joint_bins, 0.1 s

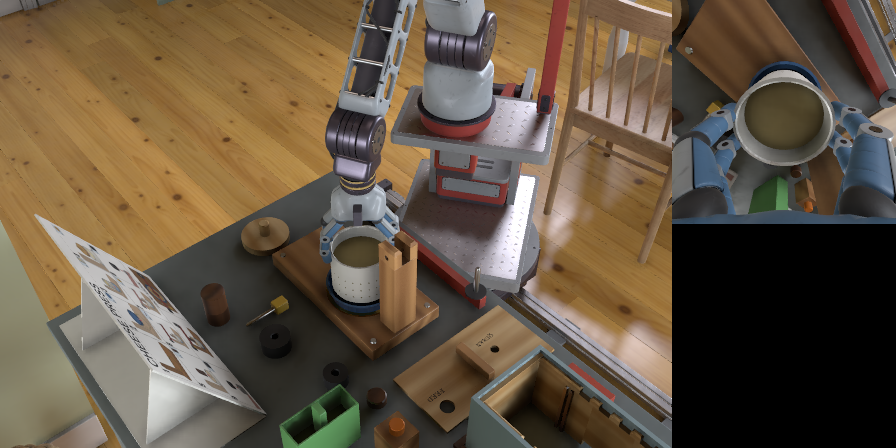R joints 8 28 109 0 42 -113, 800 -74 137, 0 0 -100, -26 97 0, 97, tips 19 -56 147, 18 57 147, -18 56 148, -18 -56 147. Torso joints 404. Base. Camera 1705 223 1087, -69 -26 -68, -30 95 -5

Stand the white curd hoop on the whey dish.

128 130 129 128 126 128 166 128 128 128 128 128 128 128 128 128 128 128 128 128 128 128 128
